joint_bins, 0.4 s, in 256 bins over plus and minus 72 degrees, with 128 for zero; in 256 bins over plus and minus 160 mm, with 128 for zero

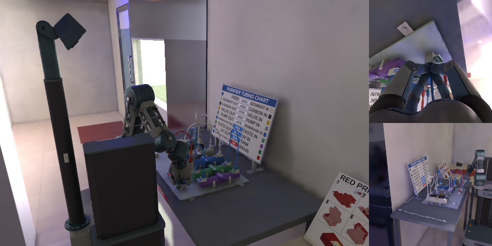R joints 40 121 15 133 -41 50 -149, 75 -315 63, 50 -27 -82, 85 34 41, 7, tips 0 -10 156, 11 0 156, 0 16 158, -15 0 158. Torso joints 573. Base. Camera -972 126 728, 87 -38 -32, -40 -91 -2

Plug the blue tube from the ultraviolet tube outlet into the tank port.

128 128 126 128 128 128 130 33 128 112 133 147 128 136 128 146 135 109 128 135 128 128 128 128
